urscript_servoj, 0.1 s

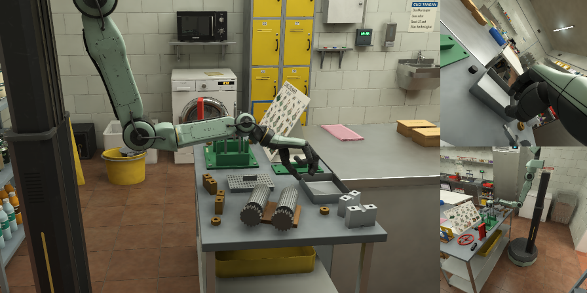R joints -5 7 90 -31 -41 18, 706 -16 930, 36 -31 -88, 92 -4 39, 25, tips 20 34 149, 31 78 150, 8 78 150, -14 48 80. Torso joints 773. Base. Camera 266 -1195 1460, 12 93 -33, 99 -13 0
servoj([-0.0945, 0.1226, 1.5644, -0.5483, -0.7221, 0.3182])
rq_move(200)
set_thumb([0.020, 0.034, 0.149])
set_index([0.031, 0.078, 0.150])
set_middle([0.008, 0.078, 0.150])
set_ring([-0.014, 0.048, 0.080])
set_torso([0.773])
set_base([0.000, 0.000, 0.0000])

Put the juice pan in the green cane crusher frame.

servoj([-0.1088, 0.1401, 1.4852, -0.6177, -0.6714, 0.3953])
rq_move(217)
set_thumb([0.020, 0.039, 0.149])
set_index([0.031, 0.073, 0.150])
set_middle([0.008, 0.073, 0.150])
set_ring([-0.014, 0.048, 0.079])
